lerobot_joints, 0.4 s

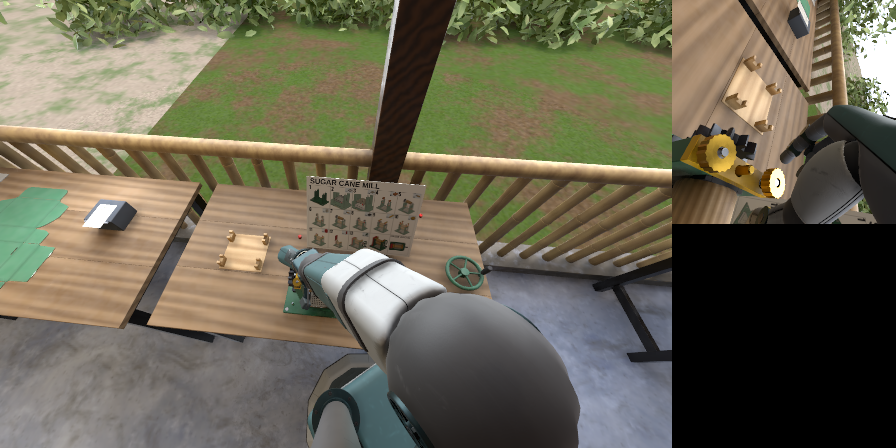R joints -94 28 121 -12 -36, 27 538 974, 34 21 -92, -53 85 0, 35, tips 15 13 124, 15 81 125, 7 44 74. Torso joints 690. Base. Head 60 57. Camera -25 234 1628, 27 47 -84, 86 -50 0
{"j1.pos": -94.3, "j2.pos": 27.9, "j3.pos": 120.9, "j4.pos": -11.5, "j5.pos": -36.0, "grip.pos": 36, "thumb_x.pos": 15.0, "thumb_y.pos": 12.6, "thumb_z.pos": 124.4, "index_x.pos": 14.9, "index_y.pos": 81.2, "index_z.pos": 125.5, "middle_x.pos": 6.5, "middle_y.pos": 43.5, "middle_z.pos": 74.2, "t1.pos": 689.7, "forward.pos": 0.0, "left.pos": 0.0, "turn_left.pos": 0.0, "pan.pos": 59.9, "tilt.pos": 57.3}

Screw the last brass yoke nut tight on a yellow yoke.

{"j1.pos": -93.1, "j2.pos": 28.4, "j3.pos": 117.8, "j4.pos": -5.0, "j5.pos": -20.5, "grip.pos": 36, "thumb_x.pos": 15.0, "thumb_y.pos": 13.0, "thumb_z.pos": 124.4, "index_x.pos": 14.9, "index_y.pos": 81.2, "index_z.pos": 125.5, "middle_x.pos": 6.5, "middle_y.pos": 43.5, "middle_z.pos": 73.7, "t1.pos": 689.8, "forward.pos": 0.0, "left.pos": 0.0, "turn_left.pos": 0.0, "pan.pos": 59.8, "tilt.pos": 57.3}
